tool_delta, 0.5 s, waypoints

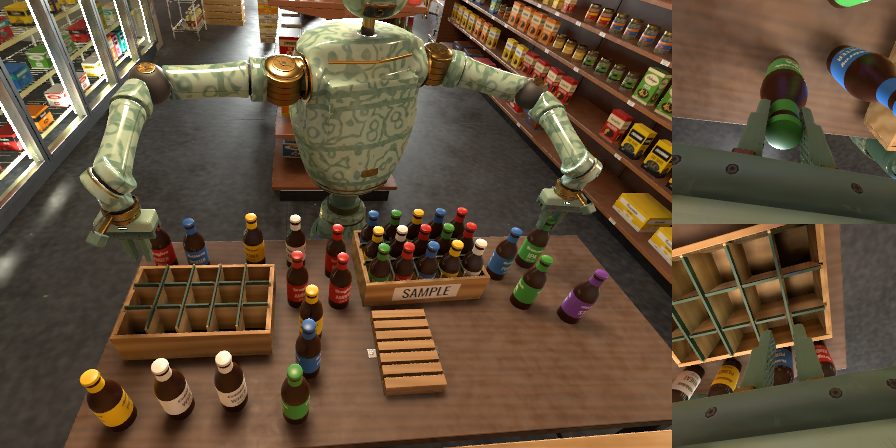R -406 637 578, 0 100 1, -100 0 -8, 20. L 688 707 834, 0 100 0, -100 0 1, 29. Base. Camera 898, 4 66 75, 100 -6 0

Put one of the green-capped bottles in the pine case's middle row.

R500501500500500500500 L501502294500501500472 B500500500
